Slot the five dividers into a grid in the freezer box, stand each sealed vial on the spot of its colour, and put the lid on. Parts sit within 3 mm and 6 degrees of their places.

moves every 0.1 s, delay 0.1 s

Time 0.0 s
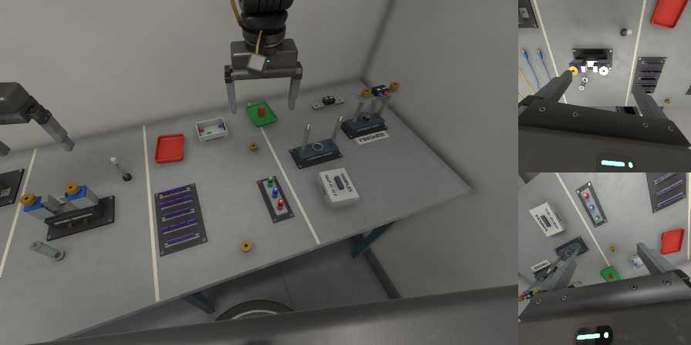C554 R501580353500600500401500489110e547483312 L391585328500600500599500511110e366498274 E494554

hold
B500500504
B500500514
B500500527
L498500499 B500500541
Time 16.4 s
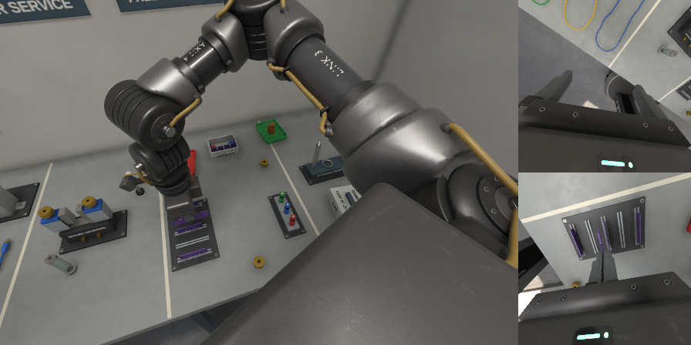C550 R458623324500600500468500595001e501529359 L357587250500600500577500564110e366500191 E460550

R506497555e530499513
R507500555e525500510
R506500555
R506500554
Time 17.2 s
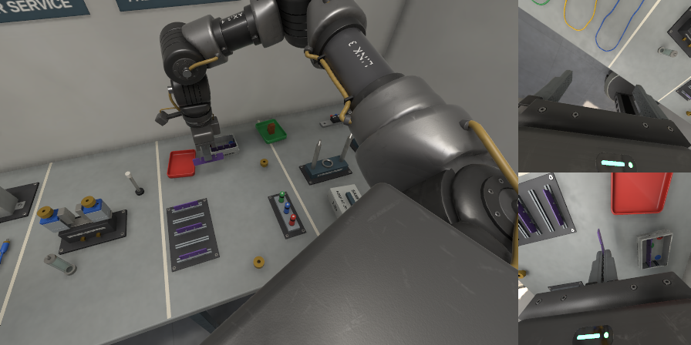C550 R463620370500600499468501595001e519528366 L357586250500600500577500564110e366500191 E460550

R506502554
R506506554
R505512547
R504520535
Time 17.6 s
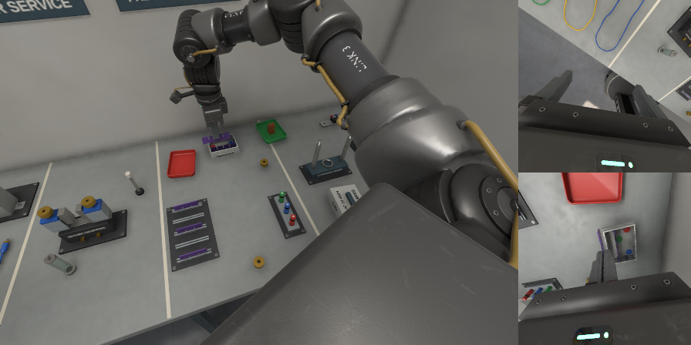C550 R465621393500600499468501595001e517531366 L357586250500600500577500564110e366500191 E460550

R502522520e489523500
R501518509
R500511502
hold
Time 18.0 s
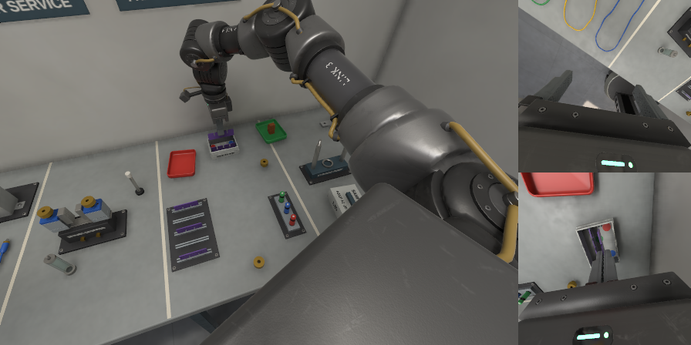C550 R467629403500600499468501595001e512539366 L357586250500600500577500564110e366500191 E460550

hold
hold
hold
hold
R499503499
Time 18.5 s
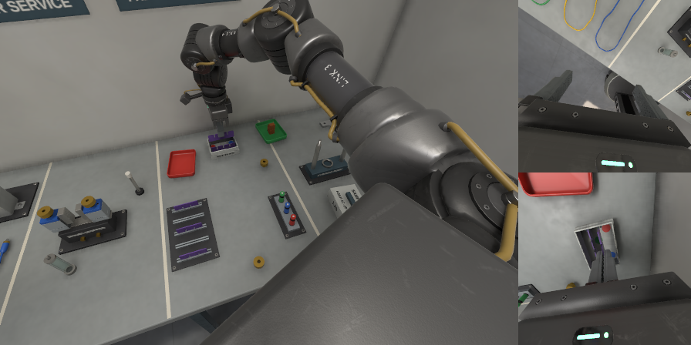C550 R467630403500600500468500595001e512540366 L357586250500600500577500564110e366499191 E460550

R499508499
R499514500
R500517500
R500517500
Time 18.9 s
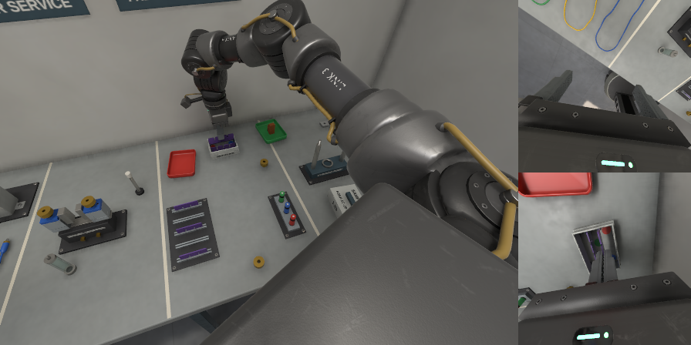C550 R466634403500600500468500595001e511542366 L357586250500600500577500564110e366500191 E460550

R500515500
R501509500
hold
hold
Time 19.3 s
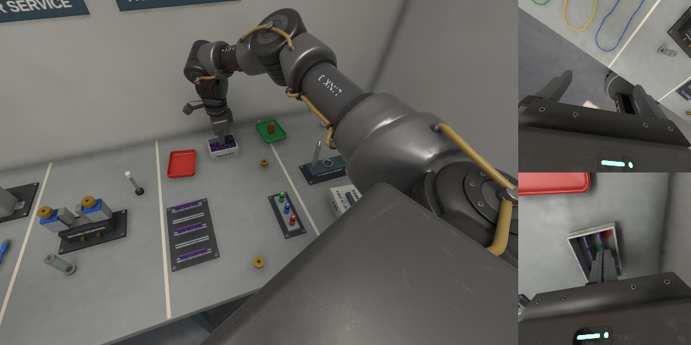C550 R466639403500600500468500595001e510546366 L357586250500600500577500564110e366500191 E460550

hold
R500500500500500500515
hold
hold
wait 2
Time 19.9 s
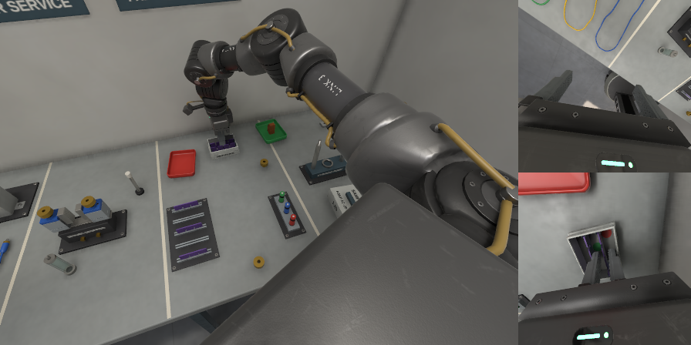C550 R466639403500600500468500595016e511546366 L357586250500600500577500564110e366500191 E460550

hold
R500494499
R500484499
R499473491
R499466476
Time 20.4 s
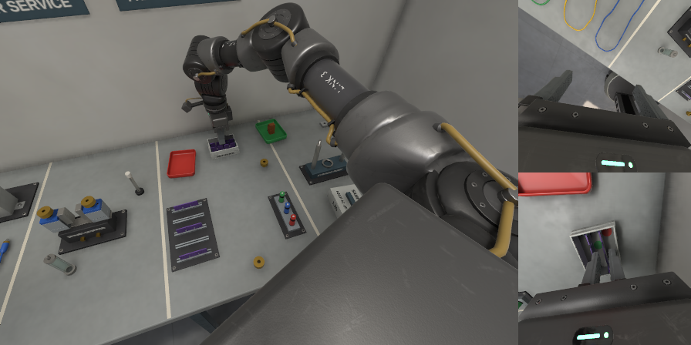C550 R466635403500600500468500595016e511544366 L357586250500600500577500564110e366500191 E460550

R498469460
R497479450
R496490443
R496497441
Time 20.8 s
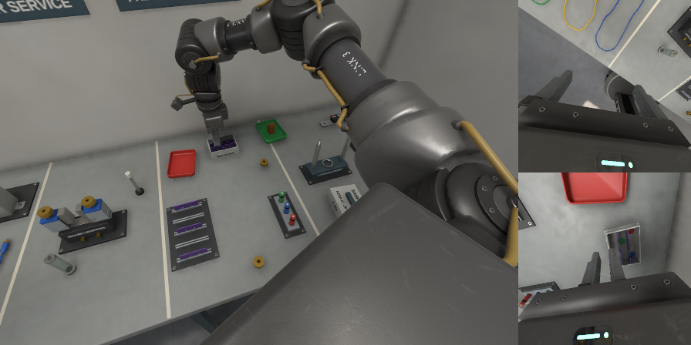C550 R465624386500600501468499595016e519534368 L357586250500600500577500564110e366500191 E460550

R496500441
R495500441
R496501441
R495501440e482492493
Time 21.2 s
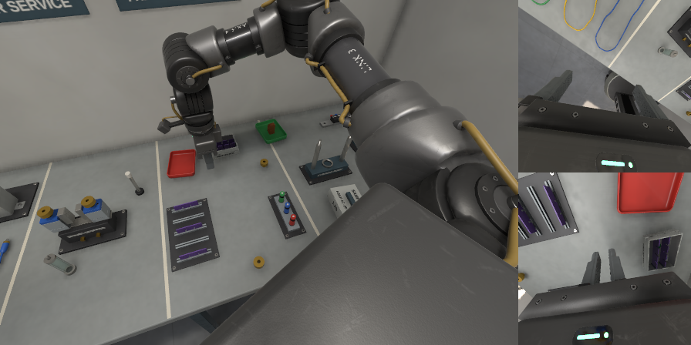C550 R463624361500600501468499595016e520533368 L357586250500600500577500564110e366500191 E460550

R495500441e477487490
R496499441e473491488
R497501441e472496488
R496502441
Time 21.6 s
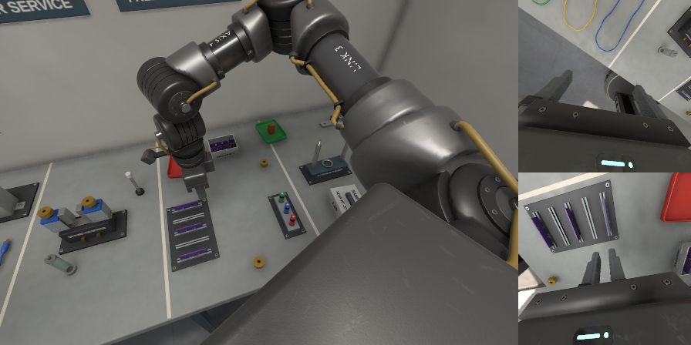C550 R462624336500600501468499595016e511530364 L357587250500600500577500564110e366500191 E460550

R496504442
R496509442
R496518450
R497527466
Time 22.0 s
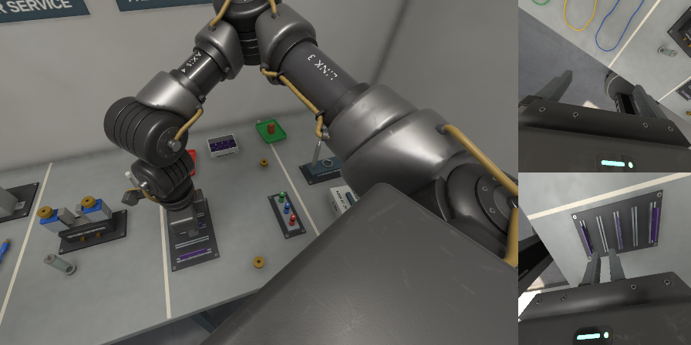C550 R460627312500600500468500595016e496531356 L357586250500600500577500564110e366500191 E460550

R499529481
R500522493
R500513499
hold
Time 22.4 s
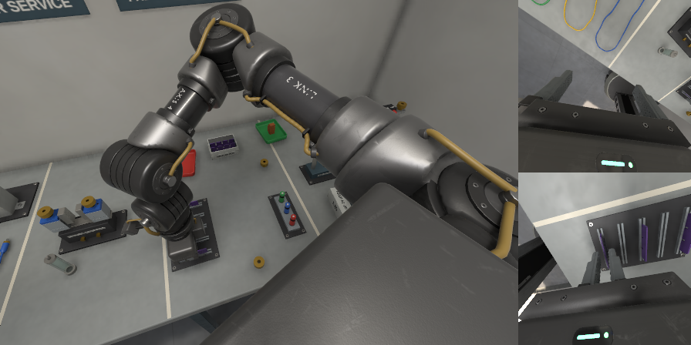C550 R459637305500600500468500595016e487540352 L357586250500600500577500564110e366500191 E460550

hold
hold
hold
hold
R501500500500500500484
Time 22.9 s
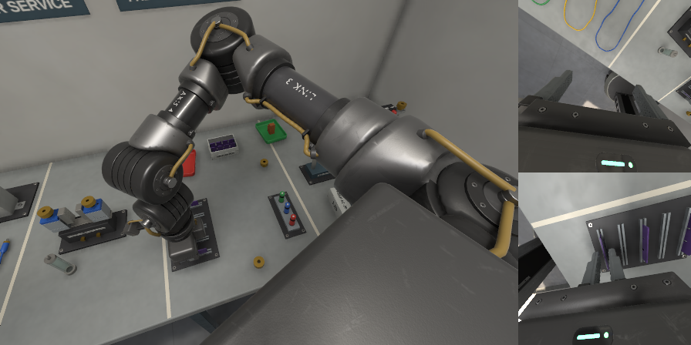C550 R459638305500600500468500595016e487541352 L357586250500600500577500564110e366500191 E460550

hold
hold
R500500500
hold
hold
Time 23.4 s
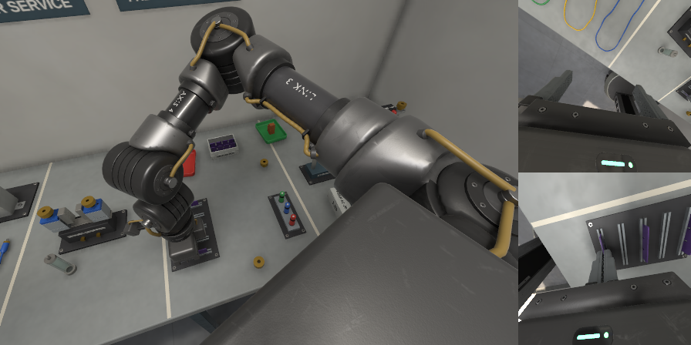C550 R459638305500600500468500595001e487541352 L357586250500600500577500564110e366500191 E460550

R500495500500501501500
R500486500500502501500
R501475506500506500500
R502465516500512500500e518468507
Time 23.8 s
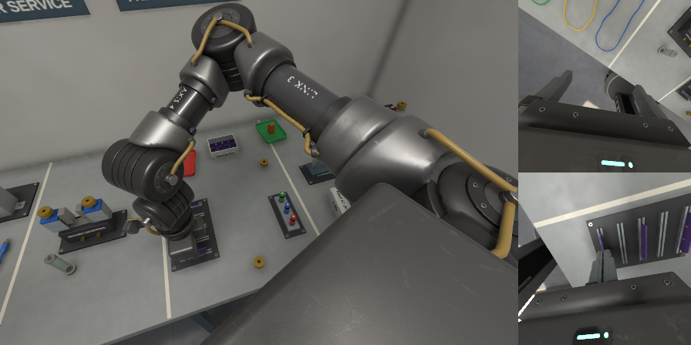C550 R459635305499600500470500595001e488539352 L357586250500600500577500564110e366500191 E460550

R504466525500516500500
R505475531500517500500
R505487531500517499500
R504493529500518499500
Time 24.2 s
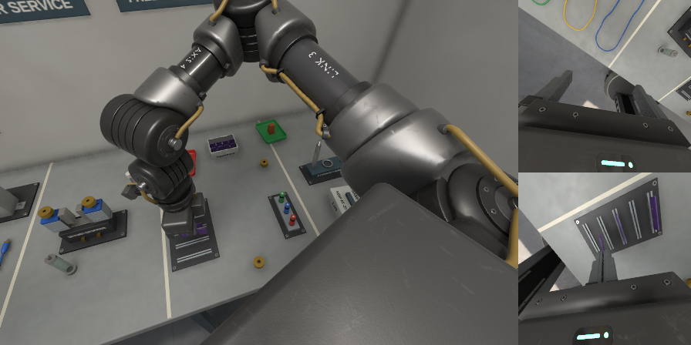C550 R460623315499600500489500599001e497528357 L357587250500600500577500564110e366500191 E460550

R504497530500519500500
R505498537500519500500
R507499544500519500500
R507500549500519500500
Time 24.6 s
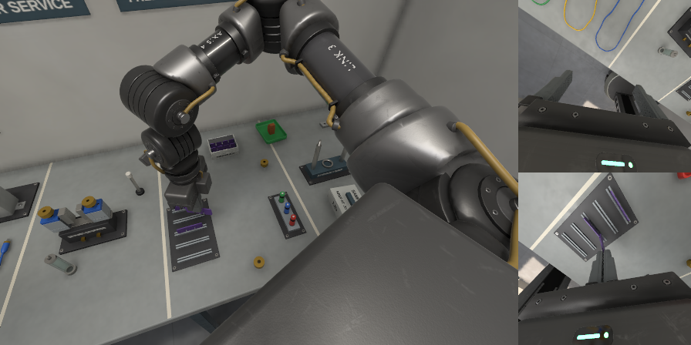C550 R462621328500600500516500599001e507528362 L357587250500600500577500564110e366500191 E460550

R507501550500519500500
R507500549501519500500
R507500549501519500500e521499506
R507500550501520500500
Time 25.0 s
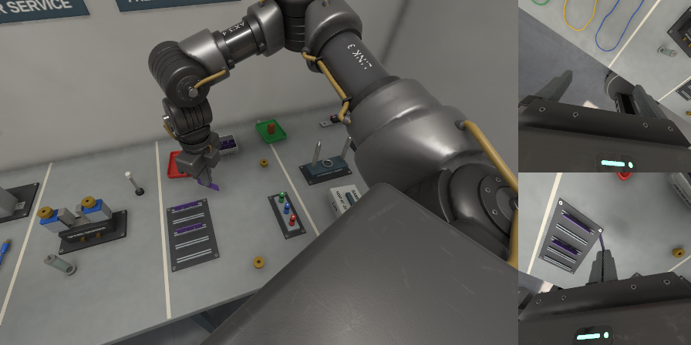C550 R465621348500600500543500590001e519530367 L357587250500600500577500564110e366500191 E460550

R507499550500520500500
R507500550500519500500
R507500549500519500500
R506500547501519500500
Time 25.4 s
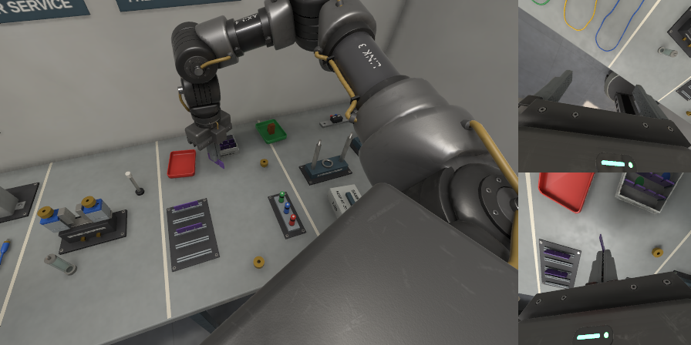C550 R468620370500600499567500574001e525530369 L357586250500600500577500564110e366500191 E460550

R506500542501519500500
R505501534501519500500
R504502529501518500500
R504503529501516500500
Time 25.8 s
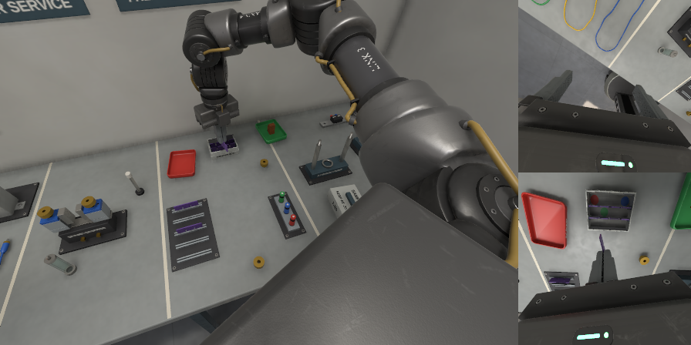C550 R471621387500600500585500553001e526533369 L357586250500600500577500564110e366500191 E460550

R504508530500514500500
R504515530500511500500
R503519523501507500500
R501516512
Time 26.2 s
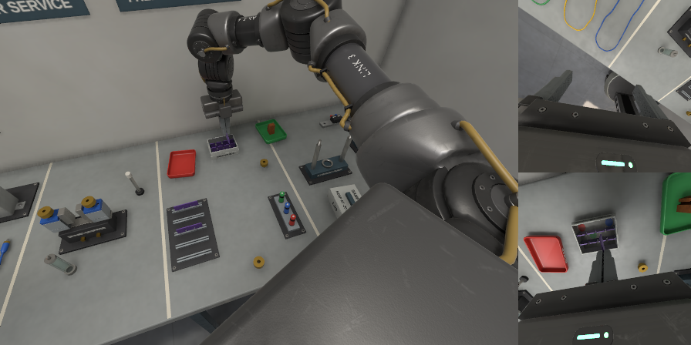C550 R472624399500600499594500535001e522537369 L357586250500600500577500564110e366500191 E460550

R500510503
R500504499
R501501499500500500500
hold
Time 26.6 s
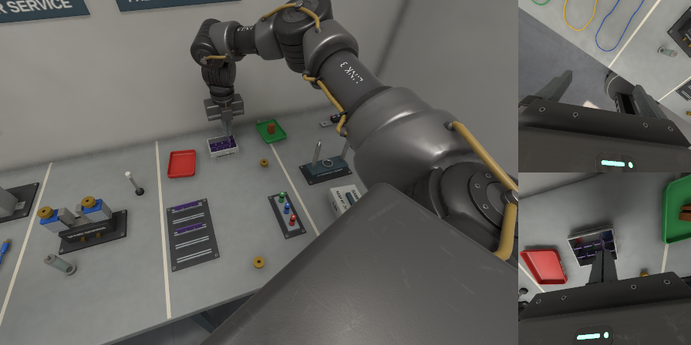C550 R473629402500600500595500532001e520540369 L357586250500600500577500564110e366500191 E460550

R500500500
hold
hold
hold
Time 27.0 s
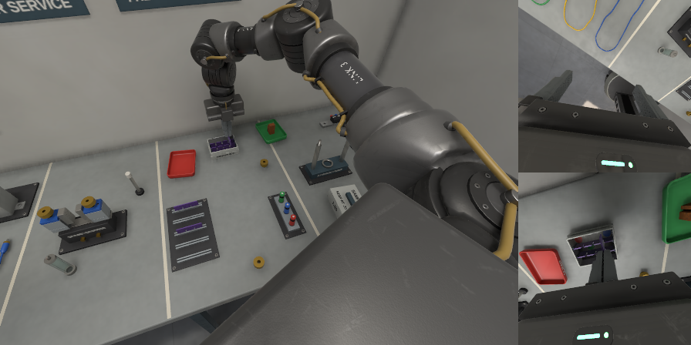C550 R473629402500600500595500532001e520541369 L357586250500600500577500564110e366500191 E460550

R500502500
R499506500
R499511500
R499514500
R500515500
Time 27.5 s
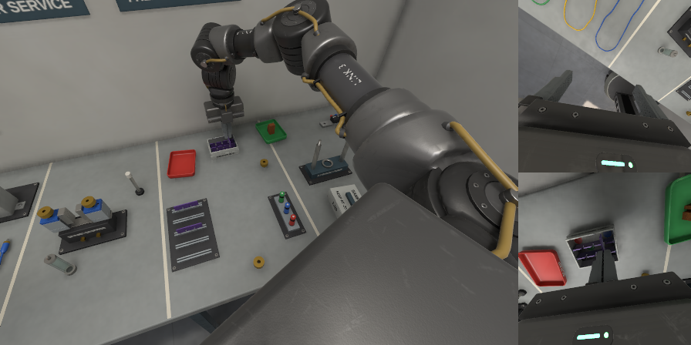C550 R472632402500600500595500532001e520542369 L357586250500600500577500564110e366500191 E460550

R500513500
R501507500
hold
hold
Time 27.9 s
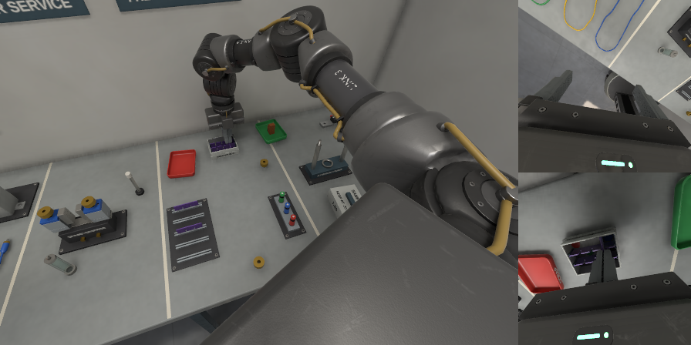C550 R472637402500600500595500532001e519545369 L357586250500600500577500564110e366500191 E460550

hold
hold
R500500500
R500500500500500500515
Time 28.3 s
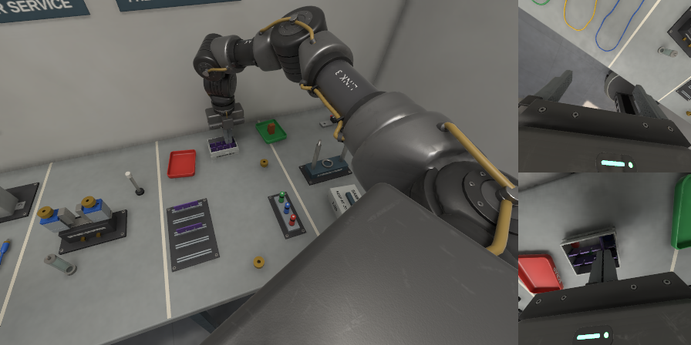C550 R472637402500600500595500532001e519545369 L357586250500600500577500564110e366500191 E460550

hold
hold
hold
R500496499500499500500
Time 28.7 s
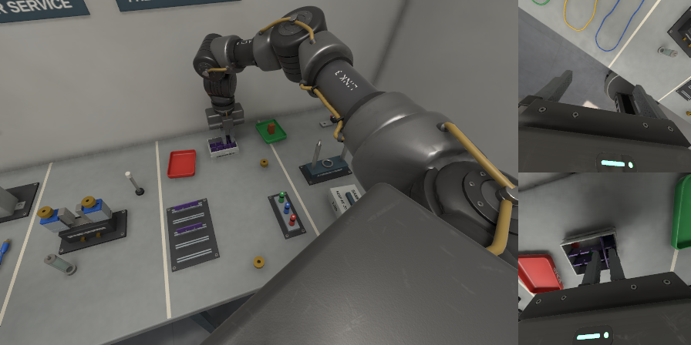C550 R472637402500600500595500532016e519545369 L357586250500600500577500564110e366500191 E460550

R500488499500497500500
R498479491500493500500
R495473478500488500500
R493475470500485500500
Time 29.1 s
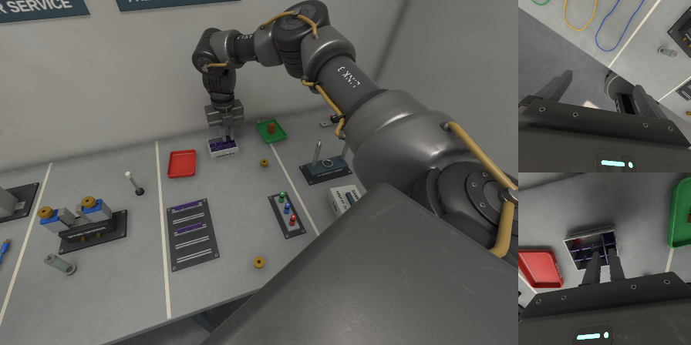C550 R472632401500600500593500536016e520542369 L357586250500600500577500564110e366500191 E460550

R494483472500483500500e506482499
R495492476500483500500e504488499
R495497478499482500500e501492499
R494499475499481500500
